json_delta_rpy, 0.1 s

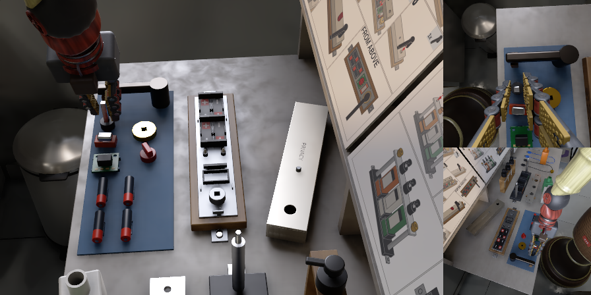R 509 -22 51, 22 31 -93, 82 -57 0, 21. Camera 219 -725 707, 42 56 -72, 79 -62 -2

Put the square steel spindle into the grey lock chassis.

{}
